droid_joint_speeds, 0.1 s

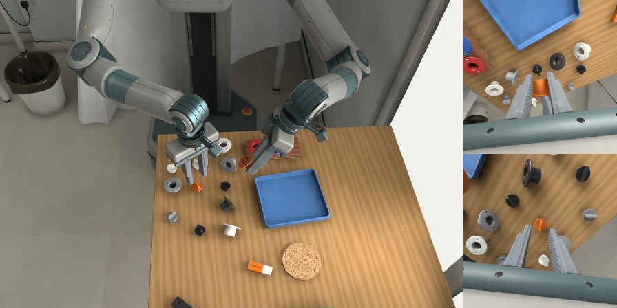R joints 77 3 -74 65 -108 98 21, 693 46 77, 0 0 -100, 62 -79 0, 34. L joints 57 35 -38 92 -103 96 124, 684 199 121, 12 -45 -88, 98 -9 18, 27. Torso joints 669. Camera 1327 156 1066, -58 -1 -81, -3 100 1

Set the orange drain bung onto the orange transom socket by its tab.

[-0.10, -0.02, -0.06, -0.09, -0.07, -0.13, -0.07, 0.79, 0.00, 0.00, 0.00, 0.00, 0.00, 0.00, 0.00, 1.00, -0.001]
